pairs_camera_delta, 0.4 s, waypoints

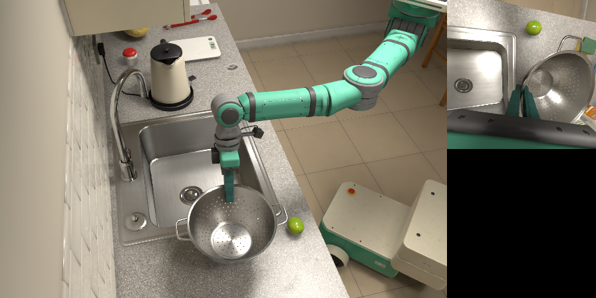R 16 135 1205, 3 86 51, 10 51 -86, 8. Camera 2018, 0 -68 -73

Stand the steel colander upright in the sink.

position x=-30 y=-111 z=+92 rotation rx=-1.9 ry=+8.2 rz=+10.1 grip=-8
